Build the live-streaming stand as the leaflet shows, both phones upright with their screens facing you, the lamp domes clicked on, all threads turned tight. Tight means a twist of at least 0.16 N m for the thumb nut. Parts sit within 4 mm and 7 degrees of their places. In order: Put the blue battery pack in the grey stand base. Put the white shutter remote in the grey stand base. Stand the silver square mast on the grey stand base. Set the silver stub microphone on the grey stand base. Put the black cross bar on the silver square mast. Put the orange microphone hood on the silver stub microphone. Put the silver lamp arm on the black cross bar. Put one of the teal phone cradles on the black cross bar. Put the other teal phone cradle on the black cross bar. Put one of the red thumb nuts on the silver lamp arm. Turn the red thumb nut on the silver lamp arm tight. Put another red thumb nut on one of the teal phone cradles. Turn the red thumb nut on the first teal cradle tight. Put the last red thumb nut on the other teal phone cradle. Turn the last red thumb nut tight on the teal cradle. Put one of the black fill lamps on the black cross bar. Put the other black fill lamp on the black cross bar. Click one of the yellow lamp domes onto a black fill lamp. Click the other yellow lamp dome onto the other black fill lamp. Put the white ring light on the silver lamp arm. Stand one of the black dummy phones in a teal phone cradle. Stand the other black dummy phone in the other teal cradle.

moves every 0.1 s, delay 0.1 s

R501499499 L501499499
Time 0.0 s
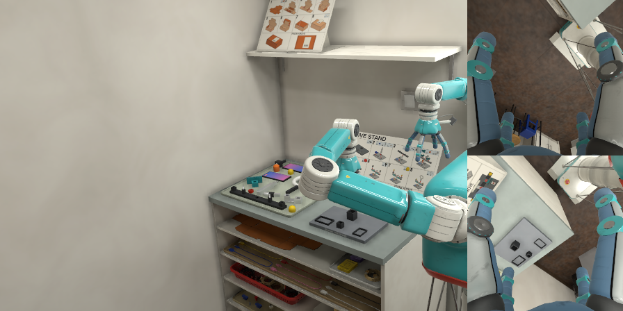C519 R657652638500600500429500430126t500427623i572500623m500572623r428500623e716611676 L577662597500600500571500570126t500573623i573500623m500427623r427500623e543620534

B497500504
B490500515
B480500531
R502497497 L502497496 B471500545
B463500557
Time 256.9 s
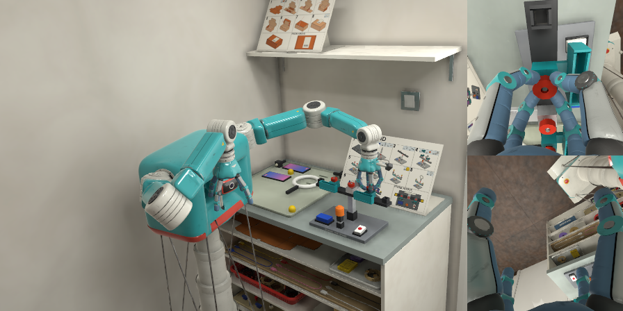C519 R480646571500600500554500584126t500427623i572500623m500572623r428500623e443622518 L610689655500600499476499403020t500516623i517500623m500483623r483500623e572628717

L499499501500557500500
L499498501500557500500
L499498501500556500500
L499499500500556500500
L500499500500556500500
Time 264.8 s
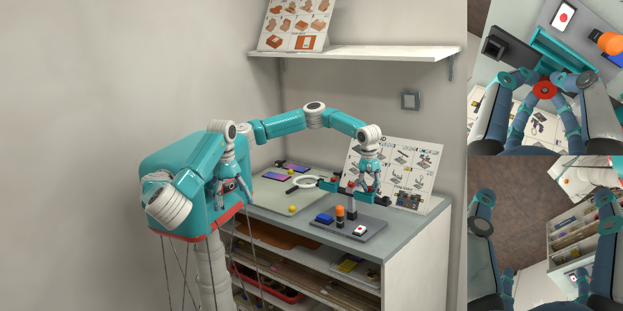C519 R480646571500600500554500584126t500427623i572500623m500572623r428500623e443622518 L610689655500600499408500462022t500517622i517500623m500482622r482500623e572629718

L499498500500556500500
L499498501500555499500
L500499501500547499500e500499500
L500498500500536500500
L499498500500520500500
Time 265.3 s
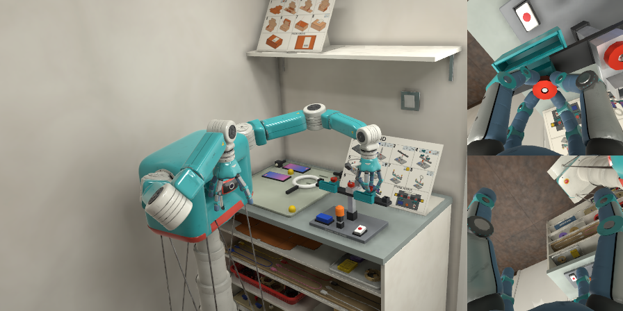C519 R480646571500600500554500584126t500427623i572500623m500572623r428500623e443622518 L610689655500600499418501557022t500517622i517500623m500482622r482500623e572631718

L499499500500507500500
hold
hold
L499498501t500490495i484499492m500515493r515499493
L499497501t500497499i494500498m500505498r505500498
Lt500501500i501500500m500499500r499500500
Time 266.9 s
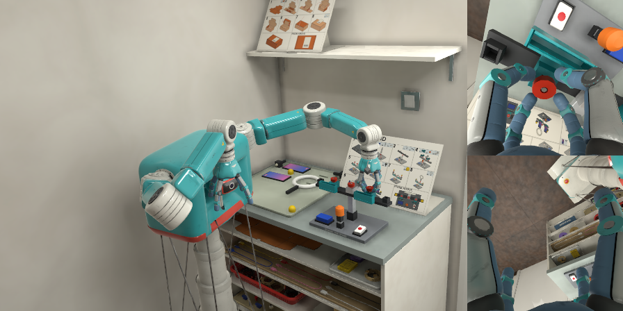C519 R480646571500600500554500584126t500427623i572500623m500572623r428500623e443622518 L610689655500600499414500449034t500524623i524500623m500476623r476500623e572629717

L499499501500444500500
L500498501500444499500
L499498501500443499500
L499499500500444500500
L499499500500444500500
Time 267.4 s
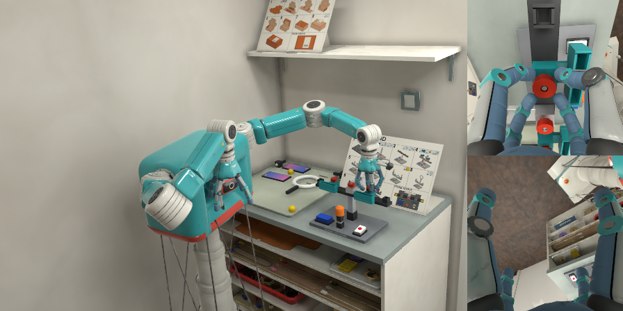C519 R480646571500600500554500584126t500427623i572500623m500572623r428500623e443622518 L610689655501600500503500400034t500524623i524500623m500476623r476500623e572627717

L499499500500444500500
L499498500499444500500e499494499
L500498501499444500500
L499498501500444500500
L499499501500444500500
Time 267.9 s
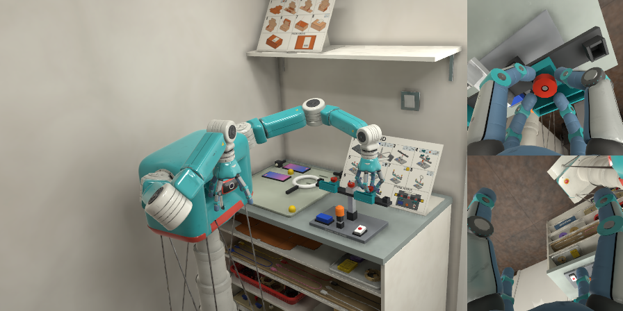C519 R480646571500600500554500584126t500427623i572500623m500572623r428500623e443622518 L610689655500600499588500453034t500524623i524500623m500476623r476500623e571625717

L499499500500444500500
L500498500500444500500
L500498500500444500500e499494497
L499499501500444500500
L499498501500445500500
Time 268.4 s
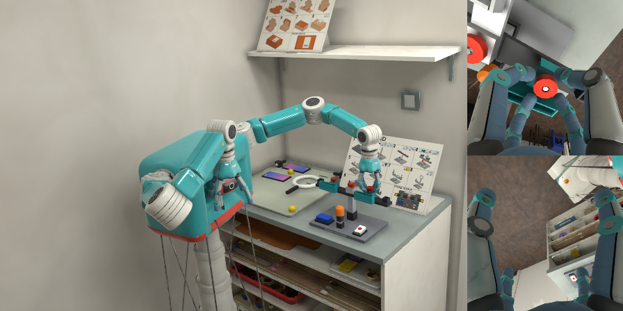C519 R480646571500600500554500584126t500427623i572500623m500572623r428500623e443622518 L610689655500600499585500553034t500524623i524500623m500476623r476500623e571623716

L499498501500453500500
L499498500500464500500
L499499500500480500500
L499499500500493500500
hold
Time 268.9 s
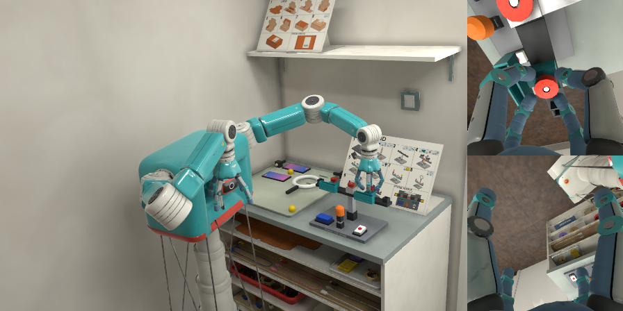C519 R480646571500600500554500584126t500427623i572500623m500572623r428500623e443622518 L610689655500600499535501594034t500524623i524500623m500476623r476500623e571622715

hold
L500498501t500496500i496500500m500503500r504500500
L501498502i495500500m500504500r505500500
Lt500495500i495500500m500504500r505500500
Lt500495500i495500500m500504500r505500500
Lt500495500i495500500m500504500r505500500
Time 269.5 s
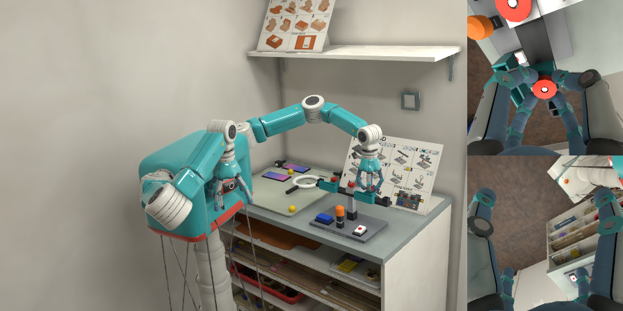C519 R480646571500600500554500584126t500427623i572500623m500572623r428500623e443622518 L610689656500600499535501594026t500519623i519500623m500479623r480500623e571622715

Lt500497500i497500500m500505500r501500500
Lt500496498i492500496m500507497r508500496
L499499500500502500500t500490494i484500491m500515492r516500491
L500499501500514500500t500486492i478500487m500521488r522500487
L500499501500528500500i479500488m500520489r521500488
L500498501500542500500r520500489
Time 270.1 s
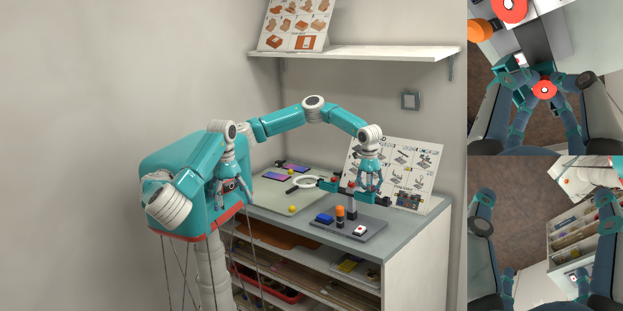C519 R480646571500600500554500584126t500427623i572500623m500572623r428500623e443622518 L610689656500600499543501590021t500516622i517500623m500482622r483500623e571622715

L500498501500551500500m500519490
L500499501500555500500e500502501
L499499501500556499500
L499498500500556499500
L499498501500556500500
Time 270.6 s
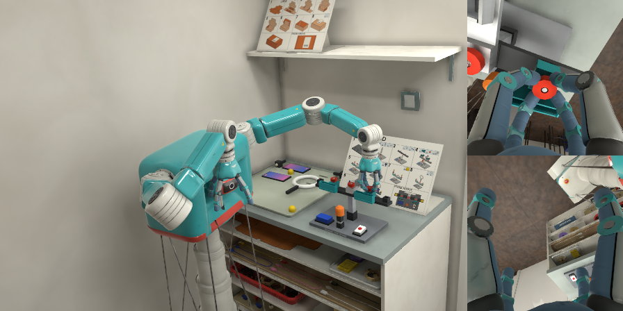C519 R480646571500600500554500584126t500427623i572500623m500572623r428500623e443622518 L611689656500600499598500520021t500516622i517500623m500482622r483500622e571624716

L499499501500557500500
L500499501500556500500
L499499501500556500500
L499499501500556500500
L499499501500556500500e500501501
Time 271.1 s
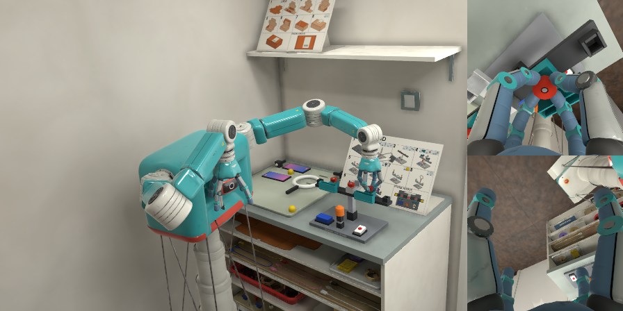C519 R480646571500600500554500584126t500427623i572500623m500572623r428500623e443622518 L611689656500600499566499425021t500516622i517500623m500482622r483500622e571627717

L499499500500556500500
L499499500500556500500
L500499501500557500500
L500499501500556500500
L499499501500556500500
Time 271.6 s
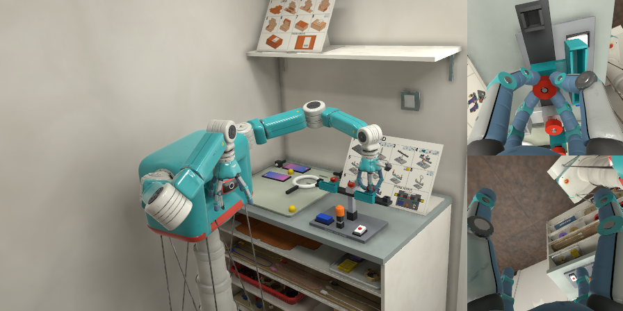C519 R480646571500600500554500584126t500427623i572500623m500572623r428500623e443622518 L611689656500600499468499405021t500516622i517500623m500482622r483500622e572628717

L499499501500556500500
L499498500500556500500e500501500
L499498500500556500500
L499499500500556500500
L499499501500556500500
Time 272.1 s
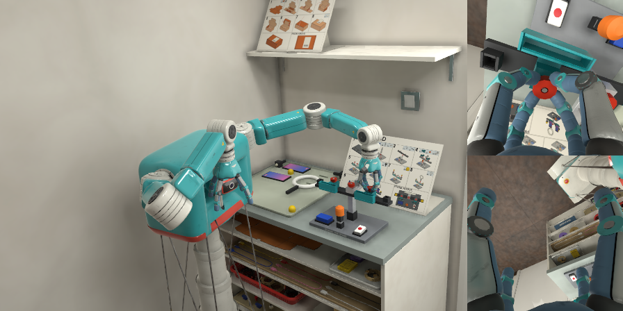C519 R480646571500600500554500584126t500427623i572500623m500572623r428500623e443622518 L611689656500600499402500481021t500516622i517500623m500482622r483500622e572630718

L500498501500555500500
L500498501500547500500
L499498500500536500500
L499499500500520500500
L499499500500507500500
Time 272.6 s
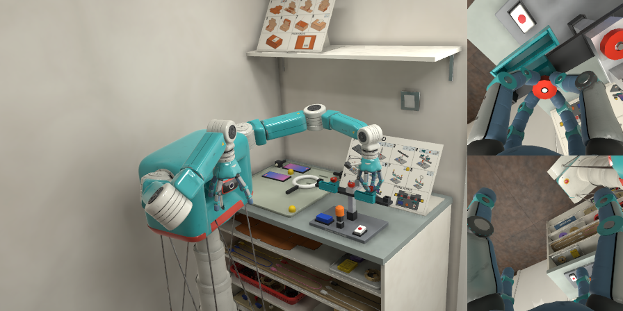C519 R480646571500600500554500584126t500427623i572500623m500572623r428500623e443622518 L611689656500600499424500565021t500516622i517500623m500482622r483500622e572632718

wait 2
Lt500493496i489500495m500510495r510500495
L499497500t500501500i499500500m500501500r501500500
Lt500501500i501500500m500499500r499500500
L499499501500498499500t500502500i502500500m500497500r498500500
L499499500500486499500t500503500i503500500m500496500r497500500e499497501
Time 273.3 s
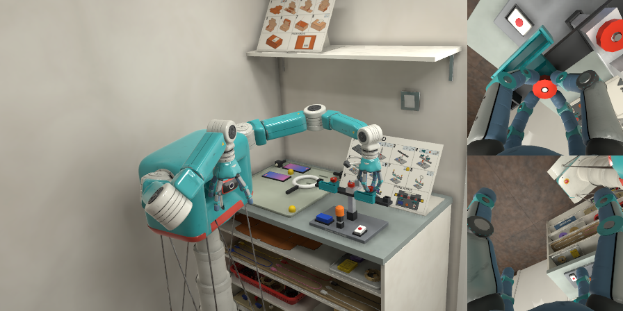C519 R480646571500600500554500584126t500427623i572500623m500572623r428500623e443622518 L611689656500600499428500570024t500518623i518500623m500481623r481500623e572632718

L499499500500472500500t500505500i505500500m500495500r496500500
L499498500500458500500m500497500r496500500
L499499500500449500500
L499499500499445500500
L499499500499444500500t500501500e499495501
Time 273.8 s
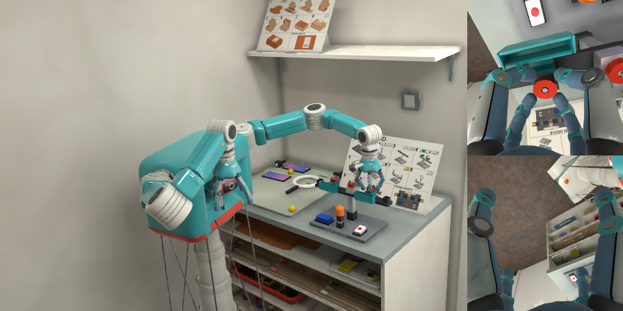C519 R480646571500600500554500584126t500427623i572500623m500572623r428500623e443622518 L611689655500600500402500518034t500523623i523500623m500476623r477500623e572631717

L499498501500444500500
L499498500500444500500
L499499500500444500500
L500499501500444500500
L499498501500444500500
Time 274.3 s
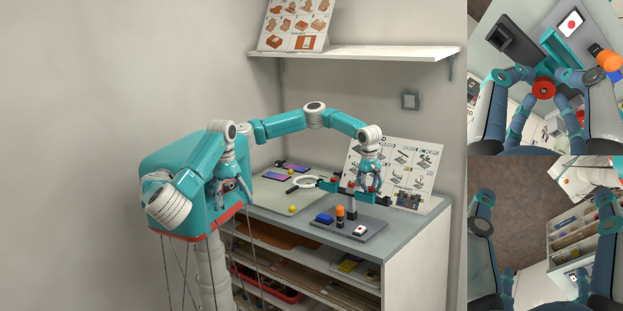C519 R480646571500600500554500584126t500427623i572500623m500572623r428500623e443622518 L610689655500600499435499424035t500524623i524500623m500476623r476500623e572629717

L499498501500444500500e499494499
L499498500500444500500
L500498500500444499500
L500499501500444499500
L499499501500444500500
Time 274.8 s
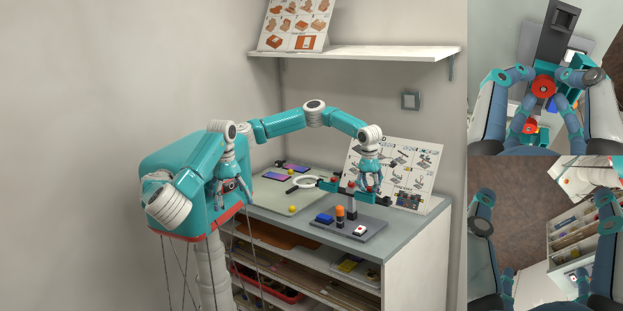C519 R480646571500600500554500584126t500427623i572500623m500572623r428500623e443622518 L610689655500600499534499406035t500524623i524500623m500476623r476500623e572627717

L499498500500444500500
L499498500500443500500
L499499501500443500500e499494498
L499499501500444500500
L499498500500444499500
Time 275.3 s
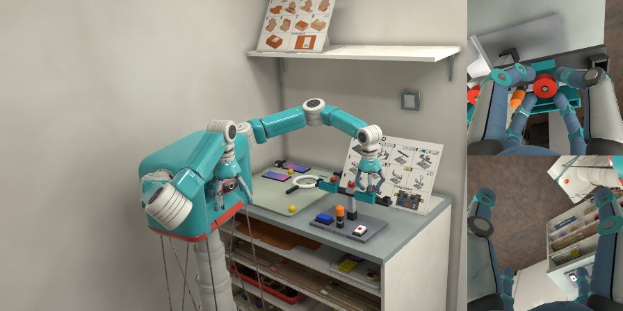C519 R480646571500600500554500584126t500427623i572500623m500572623r428500623e443622518 L610690655500600500599500484035t500524623i524500623m500476623r476500623e571625716

L499498500500444500500
L500498500499445500500
L500498500500445500500
L499499501500453500500
L499499501500464500500
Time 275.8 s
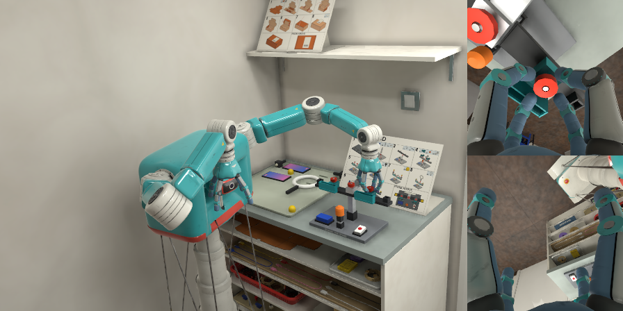C519 R480646571500600500554500584126t500427623i572500623m500572623r428500623e443622518 L611689655500600499564500577035t500524623i524500623m500476623r476500623e571623715

L499499501500480500500
L499498500500493500500
L499498500
hold
Lt500496500i495500500m500503500r504500500
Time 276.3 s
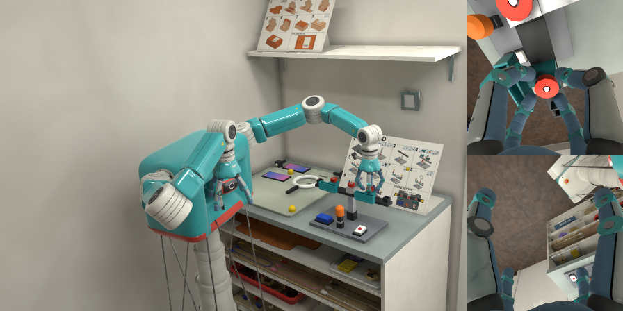C519 R480646571500600500554500584126t500427623i572500623m500572623r428500623e443622518 L610689655500600499535501594035t500524623i524500623m500476623r476500623e571622715

L500499502m500504500r505500500
Lt500496500i494500500m500504500
L500499502t500496500i494500500m500504500r505500500
Lt500496500i494500500m500504500r505500500e499496499
Lt500495500i499500499m500505500r500500499
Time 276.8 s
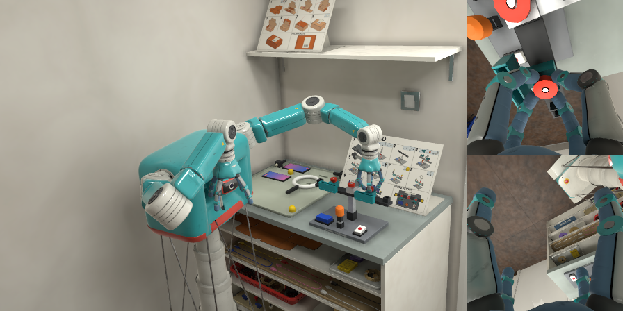C519 R480646571500600500554500584126t500427623i572500623m500572623r428500623e443622518 L611690656500600499535501594025t500519623i518500624m500480623r480500624e571623716

Lt500496498i491500496m500507497r509500496
Lt500491494i483500490m500515492r517500491
L499499501500502500500t500486492i477500487m500521488r523500488
L500498501500514500500r521500489
L500498502500528500500m500519490
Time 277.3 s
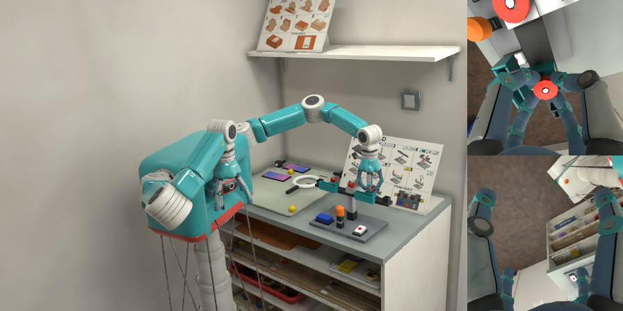C519 R480646571500600500554500584126t500427623i572500623m500572623r428500623e443622518 L611690656500600500538500592021t500517622i517500623m500483622r482500623e571622715

L500498502500542500500
L500498501500551500500
L500498501500555500500
L499499501500556500500
L499499501500556499500
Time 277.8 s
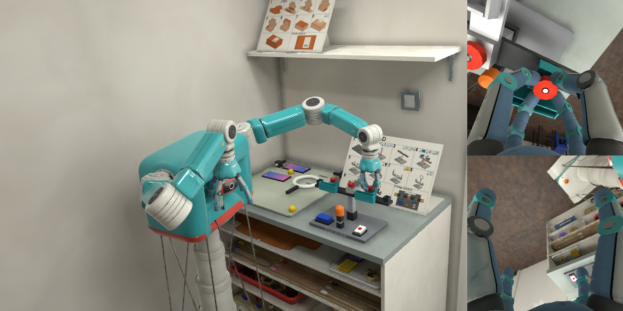C519 R480646571500600500554500584126t500427623i572500623m500572623r428500623e443622518 L611689656500600500595500531021t500517622i517500623m500482622r482500623e571624716

L499498500500556500500
L499498500500557500500
L500499500500556500500
L499499501500556500500e500501501
L499499501500556500500
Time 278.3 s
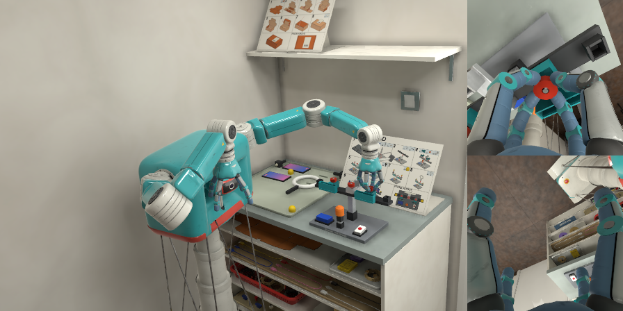C519 R480646571500600500554500584126t500427623i572500623m500572623r428500623e443622518 L611690656500600500574500433021t500517622i517500623m500482622r482500623e571627717

L499498501500556500500
L499499501500556500500
L500499501500556500500
L499499501500556500500
L499499501500556500500
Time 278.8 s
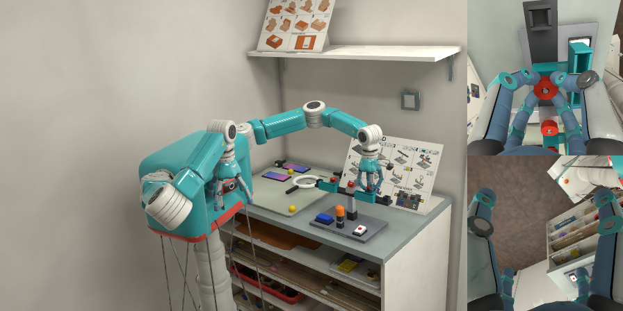C519 R480646571500600500554500584126t500427623i572500623m500572623r428500623e443622518 L611690656500600499478499402021t500517622i517500623m500482622r482500623e572628718

L499499501500556500500e500501501
L499499501500556500500
L499499500500557500500
L499499500500556500500
L500499501500556500500
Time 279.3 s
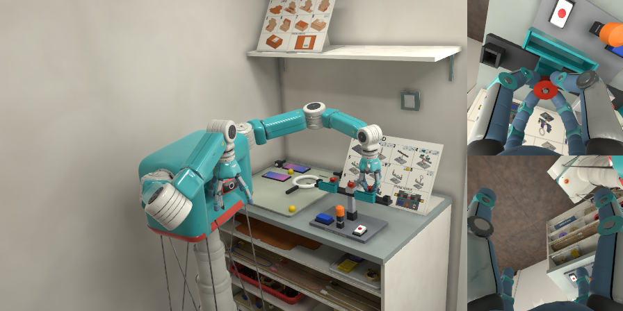C519 R480646571500600500554500584126t500427623i572500623m500572623r428500623e443622518 L611690656500600499405500470021t500517622i517500623m500482622r482500623e572630718

L500499501500556500500
L499499501500554500500
L499499501500547500500
L499498500500537500500e500499499
L499499500500520499500
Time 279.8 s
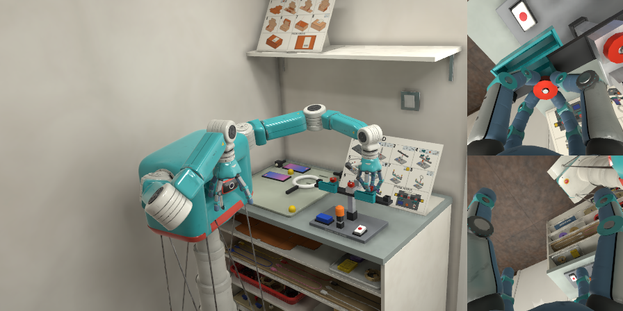C519 R480646571500600500554500584126t500427623i572500623m500572623r428500623e443622518 L611690656500600499420500561021t500517622i517500623m500482622r482500623e572632718

L499499500500507499500
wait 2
L499498501t500491495i484500492m500515492r516500492
L499497501t500497499i494500498m500505498r506500498
L500498501t500501500i501500500m500499500r499500500
L500499500500498500500t500502500i502500500m500498500r498500500
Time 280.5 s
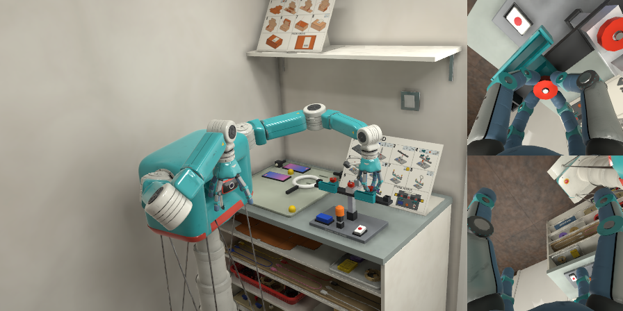C519 R480646571500600500554500584126t500427623i572500623m500572623r428500623e443622518 L611690656500600499428501570022t500518622i517500623m500482622r482500623e572631718

L499499500500486500500t500503500i503500500m500497500r497500500
L499499500500471500500t500503500i503500500m500497500r497500500
L499498500500458500500
L499498499500448500500i504500500m500498500r498500500
L499498499500444500500t500502500
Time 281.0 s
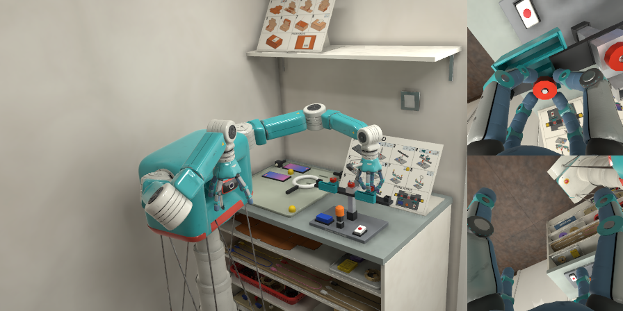C519 R480646571500600500554500584126t500427623i572500623m500572623r428500623e443622518 L611690656500600499407500537030t500522623i521500623m500478623r478500623e572631718

L499499500499443500500m500498500r499500500e499494500
L499499501499443500500r499500500
L499498501500443500500
L499498500500443500500
L499499500500443499500
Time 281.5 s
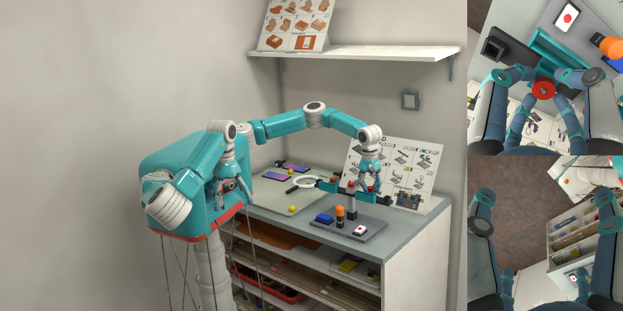C519 R480646571500600500554500584126t500427623i572500623m500572623r428500623e443622518 L611690656500600499423499437034t500524623i524500623m500476623r476500623e572629718

L499499501500443500500
L499498501500444500500
L500498500500443500500
L499498500500443500500e499494498
L499499501500443500500
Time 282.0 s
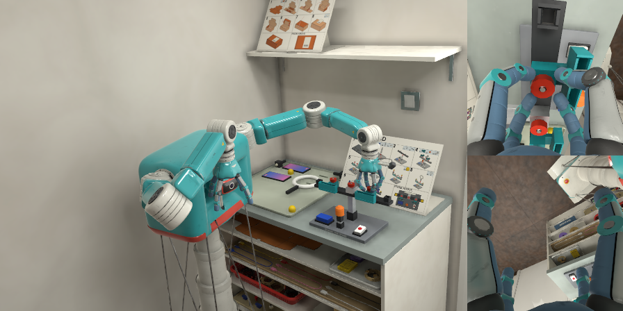C519 R480646571500600500554500584126t500427623i572500623m500572623r428500623e443622518 L611690656500600499518499402034t500524623i524500623m500476623r476500623e572628717

L499498501500443499500
L499498501500443499500
L499499500500443500500
L499499500499443500500
L500498500499443500500e499493498
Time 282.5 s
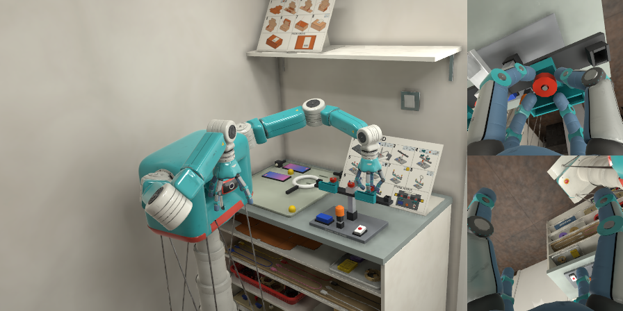C519 R480646571500600500554500584126t500427623i572500623m500572623r428500623e443622518 L611690656500600500595500468034t500524623i524500623m500476623r476500623e571626717

L500498501500443500500
L499498500500443500500
L499499500500443500500
L499499501500444500500
L499499501500443500500
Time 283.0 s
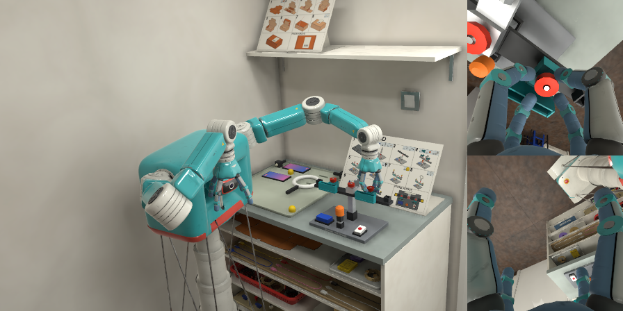C519 R480646571500600500554500584126t500427623i572500623m500572623r428500623e443622518 L611690656500600499574500568034t500524623i524500623m500476623r476500623e571623716

L499498500500444500500
L500498500500453500500
L500498500500464500500
L499499501500479500500
hold
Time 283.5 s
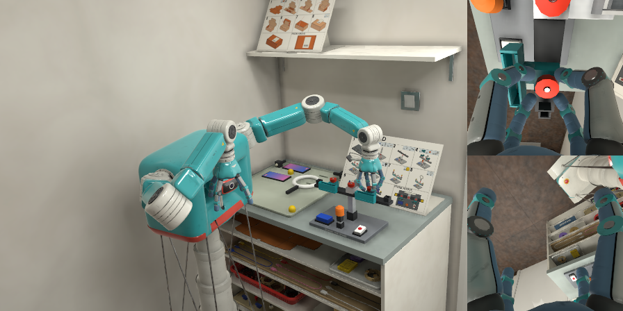C519 R480646571500600500554500584126t500427623i572500623m500572623r428500623e443622518 L611690656500600500491500600034t500524623i524500623m500476623r476500623e571621715

hold
hold
L500498501t500496500i494500499m500504500r505500500
L501498502
Lt500496500i495500500m500504500r505500500
Lt500496500i496500500m500504500r505500500
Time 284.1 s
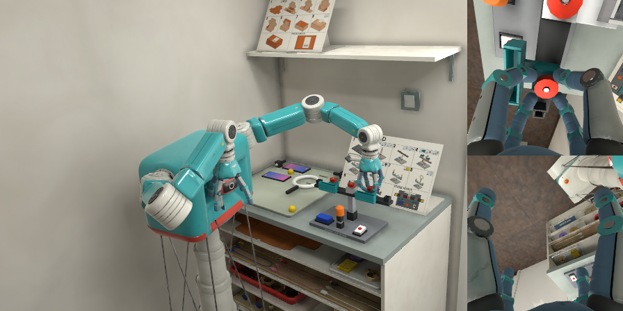C519 R480646571500600500554500584126t500427623i572500623m500572623r428500623e443622518 L611689656500600500485500599029t500521623i520500623m500478623r479500623e571621715

Lt500496500i496500500m500504500r505500500
Lt500496500i499500500m500504500r501500500
Lt500499500i498500499m500501500r503500499
L499499501500502500500t500494497i490500495m500509496r511500495
L500499501500514500500t500489494i482500491m500517491r519500490
L500499502500528500500t500486492i478500488m500521488r523500487
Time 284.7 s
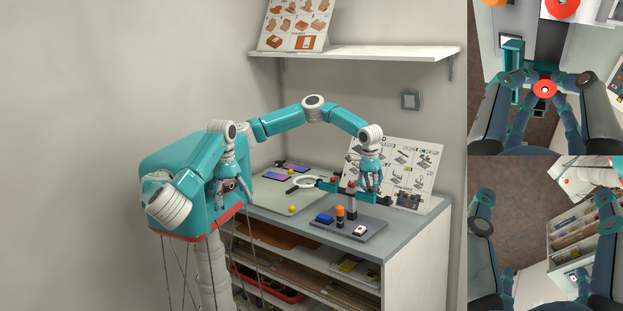C519 R480646571500600500554500584126t500427623i572500623m500572623r428500623e443622518 L611689656500600500486500599023t500518623i518500623m500481623r482500624e571621715

L500499502500541500500r522500488
L500499502500551500500e500502502
L500499501500555500500
L500498501500556500500
L499499501500557500500
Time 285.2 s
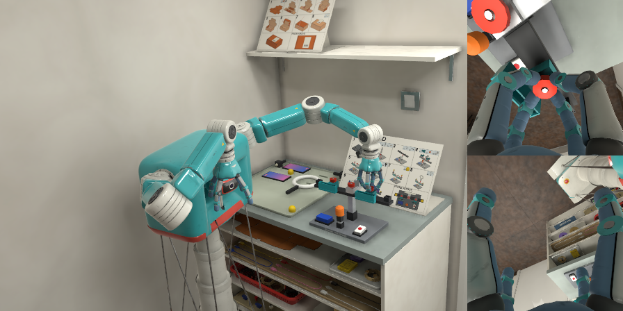C519 R480646571500600500554500584126t500427623i572500623m500572623r428500623e443622518 L612690657500600500560500580020t500516622i517500623m500483622r483500623e571623716

L499499501500556499500
L499498501500556499500
L499499501500556500500
L500499501500556500500
L500499501500556500500e500500500
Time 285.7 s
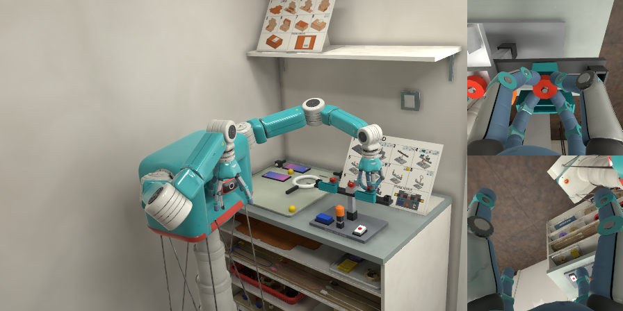C519 R480646571500600500554500584126t500427623i572500623m500572623r428500623e443622518 L611690657501600499599499487020t500516622i517500623m500483622r483500623e571626717

L499499501500556500500
L499498500500556500500
L499499501500556500500
L499499501500556500500
L499498501500556500500
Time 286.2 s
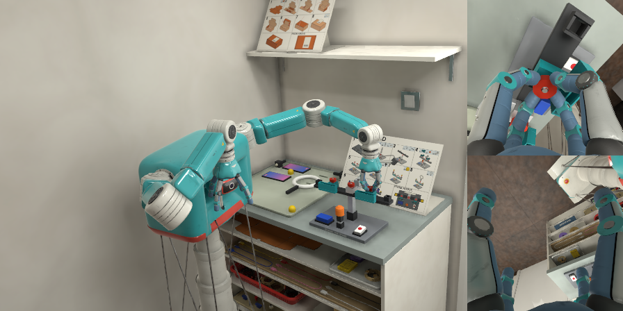C519 R480646571500600500554500584126t500427623i572500623m500572623r428500623e443622518 L612690657500600499538499408020t500516622i517500623m500483622r483500623e571627718

L499499500500557500500
L500499500500557500500
L500499501500556499500
L499499501500556499500
L499498501500556500500e500500500
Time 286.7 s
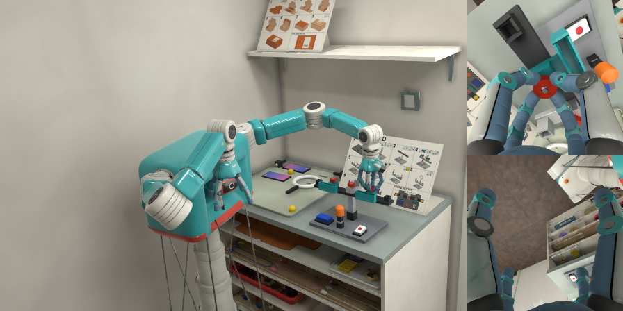C519 R480646571500600500554500584126t500427623i572500623m500572623r428500623e443622518 L612690657500600499439499421020t500516622i517500623m500483622r483500623e572630718

L499499501500556500500
L500499501500555500500
L500499501501548500500
L501499502501537499500m500519490
L500499502500522499500m500514493r518500490
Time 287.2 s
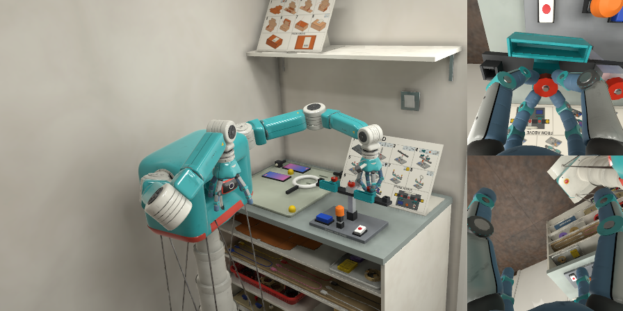C519 R480646571500600500554500584126t500427623i572500623m500572623r428500623e443622518 L611689656500600499400500507022t500520623i518500623m500485621r485500623e572631718

Lt500482491i478501488m500511494r517501490
hold
L500500503t500482491i478502488m501511494r518502490
Lt500482491i478502488m501512494r518502490
Li478502488m501513493r518502490
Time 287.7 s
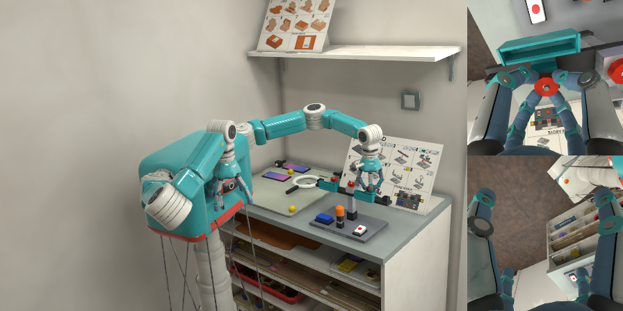C519 R480646571500600500554500584126t500427623i572500623m500572623r428500623e443622518 L611689656500600499403501526021t500520623i518500623m500485621r484500623e572631718

L500500502500501500500t500480489i474502485m501517491r522503487
L500500502500506500500t500477486i469503480m501522486r527503482
L500499502501511500500t500476485i469503479m501523486r528503481
L500499502501513500500i469503479m501523486r528503481
L500499501500513500500t500477486i469503479m502523486r528503482
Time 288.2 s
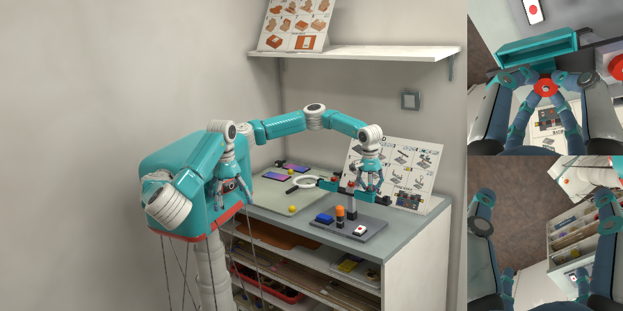C519 R480646571500600500554500584126t500427623i572500623m500572623r428500623e443622518 L611690656500600499406501534020t500518623i518500623m500485621r485500622e572631718

L500499501500508500500i469503479m502523485r528503481
Li469503479m502523486r528504482
Li469504479m502523485r528504481
Li469504479m502523485r528504481
Lt500482490i475502485m502518490r522502487
L500498502t500494497i491501496m501507497r508501496
Lt500501500i501500500m500499500r499500500
L500497501t500502500i502500500m500498500r498500500
